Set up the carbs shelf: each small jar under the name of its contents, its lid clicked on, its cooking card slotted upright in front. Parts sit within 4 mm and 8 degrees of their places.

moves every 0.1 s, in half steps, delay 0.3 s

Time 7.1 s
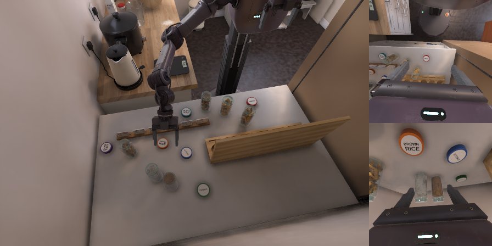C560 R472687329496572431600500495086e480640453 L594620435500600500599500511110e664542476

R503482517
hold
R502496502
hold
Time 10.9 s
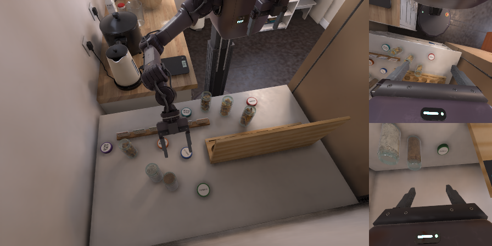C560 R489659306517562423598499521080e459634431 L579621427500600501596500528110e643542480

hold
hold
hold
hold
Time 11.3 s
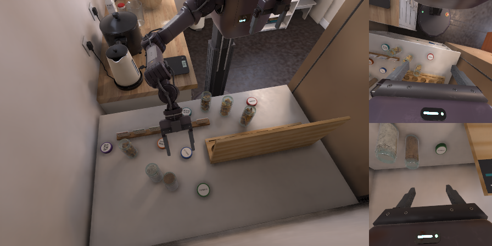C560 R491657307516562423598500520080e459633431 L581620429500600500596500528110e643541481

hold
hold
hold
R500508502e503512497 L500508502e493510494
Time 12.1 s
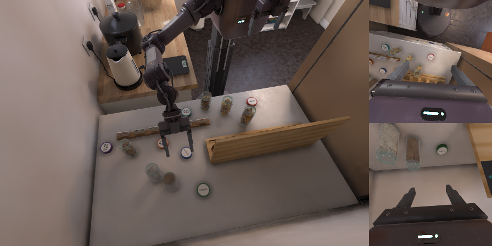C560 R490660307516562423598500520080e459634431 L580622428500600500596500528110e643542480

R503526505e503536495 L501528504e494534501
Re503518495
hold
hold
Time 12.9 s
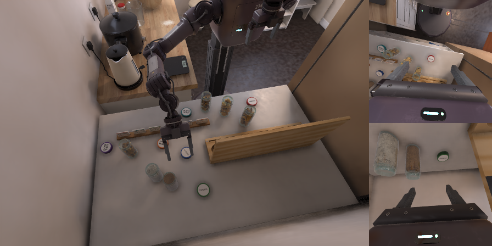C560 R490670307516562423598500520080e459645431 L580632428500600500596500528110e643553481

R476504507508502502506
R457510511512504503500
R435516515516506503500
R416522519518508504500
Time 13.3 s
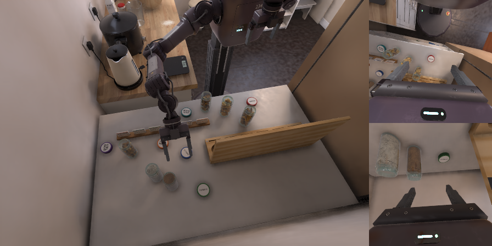C560 R488670307516563424598500520080e459645430 L580632428500600500596500528110e643553480

R407524523520508502500
R415520525516508501500
R430514522512508503500
R451510518
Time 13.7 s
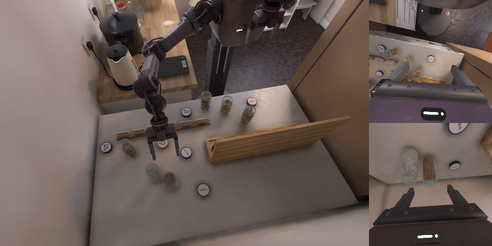C560 R472675310511573432599500515086e459642429 L580632428500600500596500528110e643553480

R470506514504502501500
R486502509
R499498504500502502500
hold
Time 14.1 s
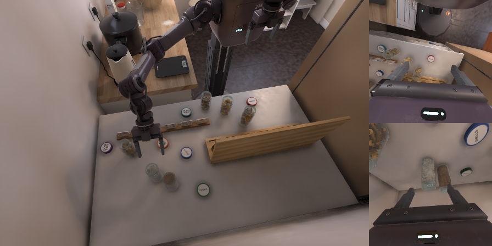C560 R458679313507578438599500511086e459640429 L580632428500600500596500528110e643553480

hold
R500496500498496500500
R498496498498492500500
R498496498498490500500
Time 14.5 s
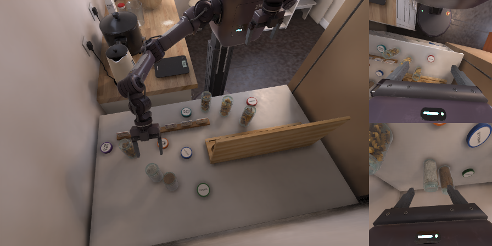C560 R457679313506578438599500510086e458640429 L580632428500600500596500528110e643553480

R500496500496492499500
R502496500
R502496502500498500500
hold
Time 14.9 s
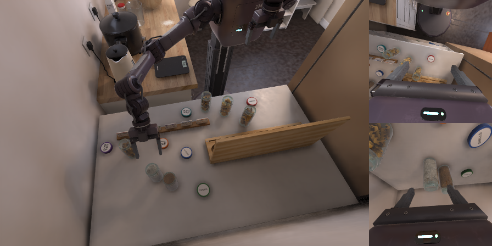C560 R456679312510577437599500516086e459639428 L580632428500600500596500528110e643553480

R501498504
hold
hold
hold
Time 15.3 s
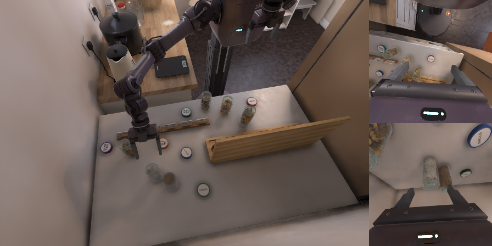C560 R456678312512577437598500518086e459639428 L580632428500600500596500528110e643553480

R501498504
hold
R501498504
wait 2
R503506497
R504516489
R507530475
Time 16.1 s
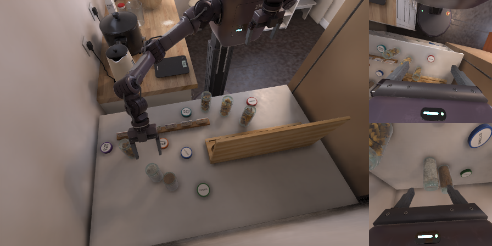C560 R456679312511577437598500517086e459639428 L580632428500600500596500528110e643553480

R509542465
R511550459
R509554457
R508548461
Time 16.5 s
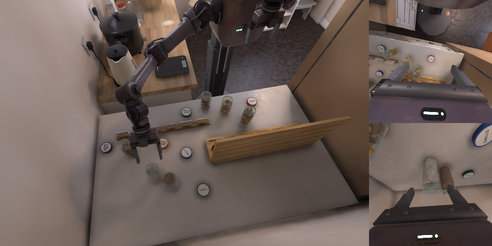C560 R457684307512577437598499518086e462640424 L580632428500600500596500528110e643553480

R507538469498500502487
R504522482498502502500
R505510495
R505504503500500500500e527478479
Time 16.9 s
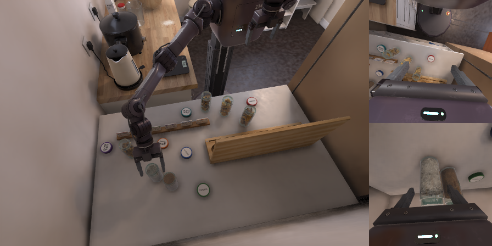C560 R458696297512577437598499518086e474640413 L580632428500600500596500528110e643553481

Re517486489
hold
R502496509500500502476
hold
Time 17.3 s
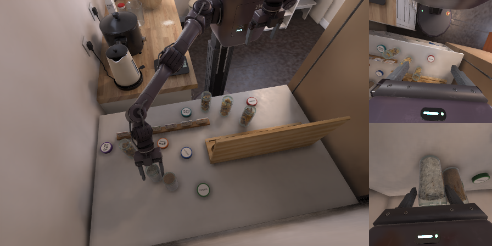C560 R459699295512577437598499518073e482634407 L580632428500600500596500528110e643553481

hold
hold
hold
hold
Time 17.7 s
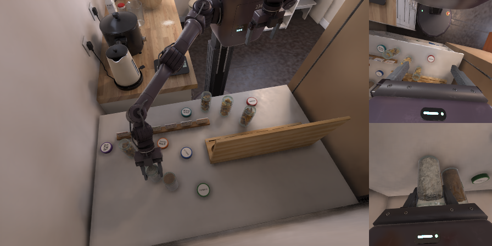C560 R459699295511577437598500518058e483634406 L580632428500600500596500528110e643553480

hold
R502486511e491508506
R507480514e473522519
R522476521500498500500
R534476532502498500500
R538470535502498500500
R555468540502496498500
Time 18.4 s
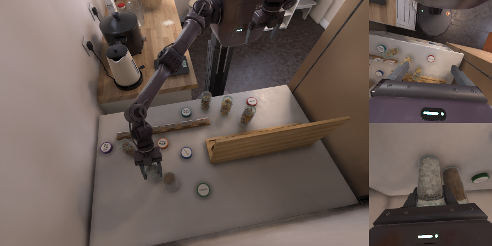C560 R459698295511577437598500518058e479636409 L580632428500600501596500528110e643553481

R574470548502494500500
R585474551
R593474551500496500500
R600474548
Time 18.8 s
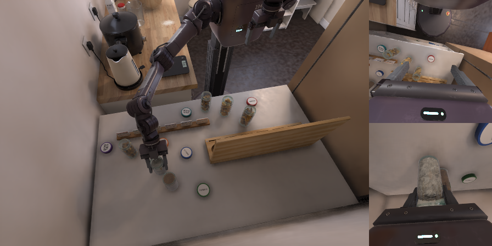C560 R467693302512578439598500519058e468643419 L580632428500600500596500528110e643553481

R603476546
R604478541498498498500
R604484539
R605488535496498499500
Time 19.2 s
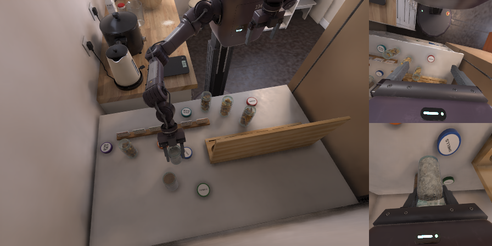C560 R486689313513579440598501522058e462646427 L580632428500600501596500528110e643553481

R605494533
R602500530
R599504525498498500500
R580506519
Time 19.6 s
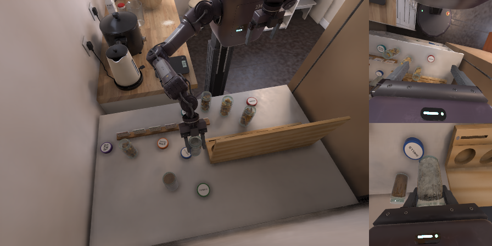C560 R509686322514578439597500522058e463649427 L580632428500600501596500528110e643553481

R554504514498498498500
R529502510
R509498506
hold
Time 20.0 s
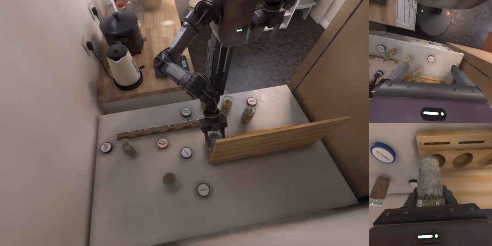C560 R530688327514577438597501523058e471655423 L580632428500600501596500528110e642553480

hold
hold
hold
hold
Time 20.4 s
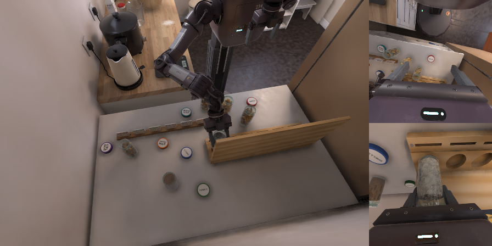C560 R533688328516577438597500524058e472656422 L580632428500600500596500528110e642553480

R503496503
hold
R502496502
hold
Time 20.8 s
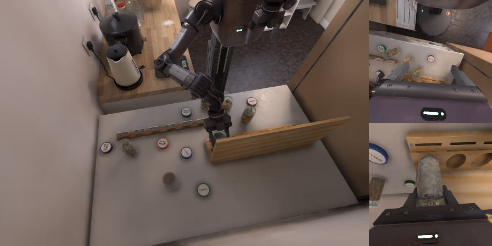C560 R533688328516577438597500524058e472656422 L580632428500600501596500528110e642553480

hold
R502498498
R503502495
R506506493500500502500
R506512491
R505520495
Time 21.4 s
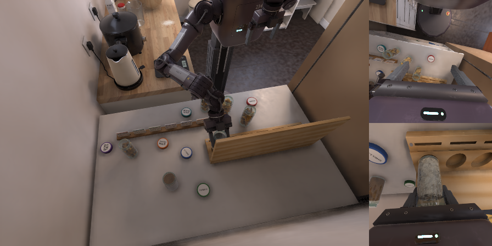C560 R534689327516577438597500524058e472656422 L580632428500600500596500528110e642553480

R502526500
R499520504
R499510504500500500500
R501502504
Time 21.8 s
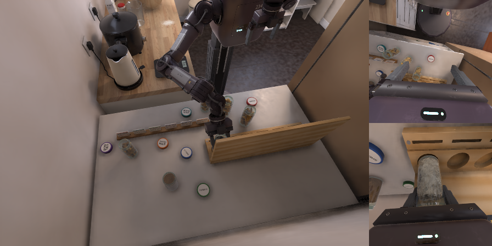C560 R535692324515577438597500524058e474657421 L580632428500600501596500528110e642553480

hold
hold
R502500502500500500518
hold
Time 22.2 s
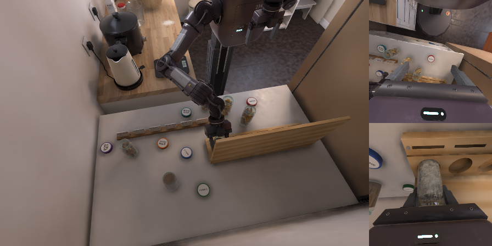C560 R534696324515577438597500524058e474658422 L580632428500600500596500528110e642553480

R501500504
L502500502
hold
hold
R502496502
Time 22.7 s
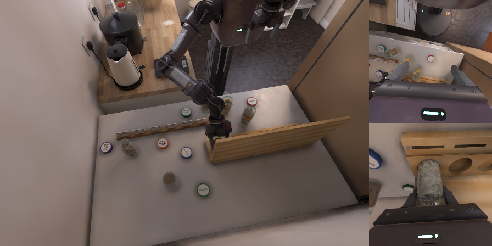C560 R534696324515577438597500524064e474658422 L580632428500600500596500528110e642553480

hold
hold
hold
R500490508
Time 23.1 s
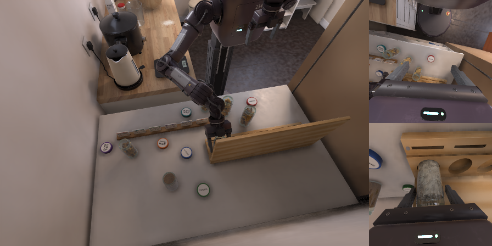C560 R534696324515577438597500524076e474658422 L580632428500600501596500528110e642553480

R499480516
R494466527
R490454537502500500510
R487438542504502501500e487472495
R479424541504504501500e480450490
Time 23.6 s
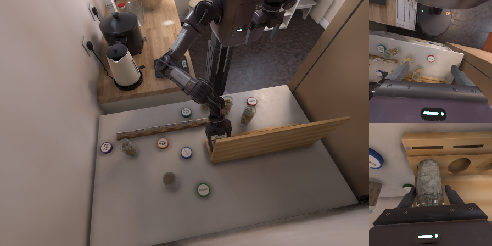C560 R534694326515577438597500524076e473658423 L580632428500600501596500528110e642553480

R467418538506506501500e469428491
R452418535508506502500e465418499
R435424529508506502500e458414516
R421434526506506501500e454418533
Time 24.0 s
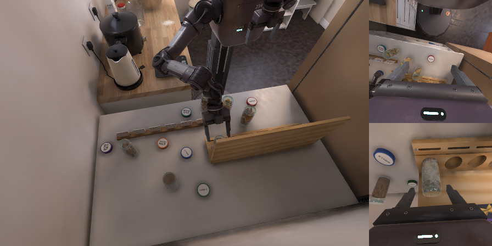C560 R531682334514578439597500522086e469651423 L580632428500600500596500528110e642553480

R408450519506504501500e455432546
R401464514504504501500e460452553
R398476509502504500500
R396486507502502500500
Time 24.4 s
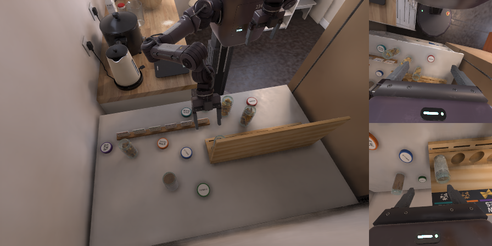C560 R517665340510581442598500518086e459632427 L580632428500600501596500528110e642553480

R395496502
R393502502
R394508500
R396512500498502500500
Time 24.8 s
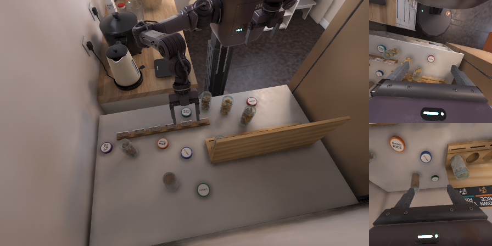C560 R496660342509582444599500516086e450624439 L580632428500600500596500528110e642553480

R396518498
R396520498498500502500
R398526499496500501500
R400530501
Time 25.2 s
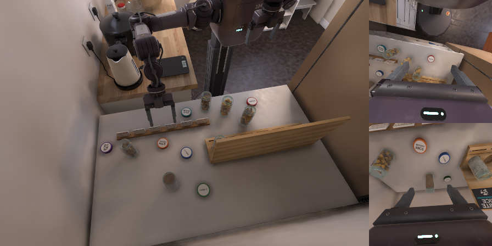C560 R469662341509582444599500515086e446620450 L580632428500600500596500528110e643553480

R399530503496502499500
R403534504494502499500
R413534506
R425530508496502501500
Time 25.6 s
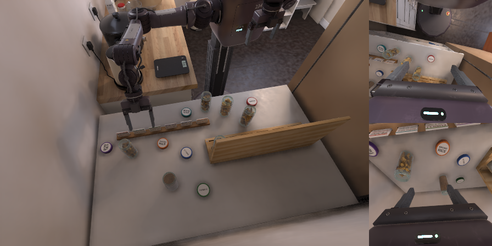C560 R446668340509581443599500515086e445618454 L580632428500600500596500528110e643553480

R447524507
R468514507498502502500
hold
R499498506
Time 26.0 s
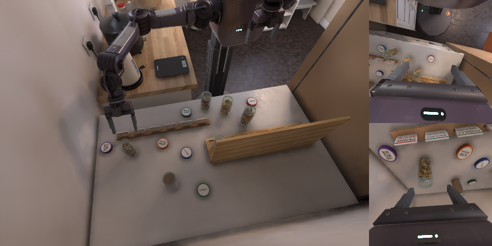C560 R427675340509580440599499514086e446618453 L580632428500600500596500528110e643553480

hold
hold
R505504497
R510514490
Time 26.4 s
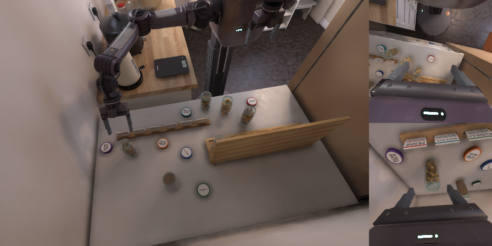C560 R421679341508579439599500513086e446618453 L580632428500600500596500528110e643553480

R514524483
R514534474498500500500
R511544466
R508552461
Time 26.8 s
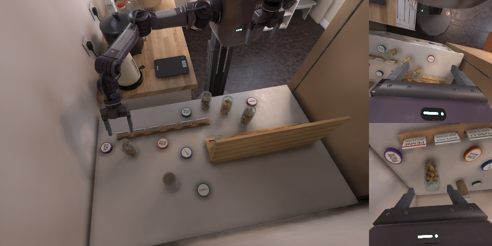C560 R422680339508579439599500513086e446619452 L580632428500600500596500528110e643553480

R508554461
R508550463500500500488
R507534475
R504516489
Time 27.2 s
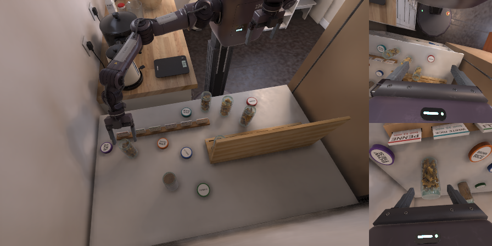C560 R424690332508579439599500514086e449626443 L580632428500600500596500528110e643553480

R502504498
hold
hold
R503496505500500500475
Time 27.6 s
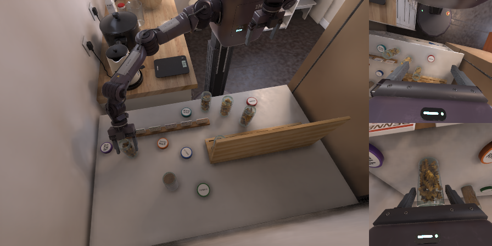C560 R425699325509579439599500514074e454632434 L580632428500600501596500528110e643553480

hold
R503498503
hold
hold
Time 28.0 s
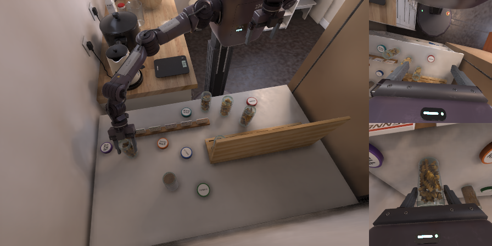C560 R425699325509579439599500514060e454632434 L580632428500600500596500528110e643553480

hold
R505492505
R509486506
R522476511
R539468517500498500500
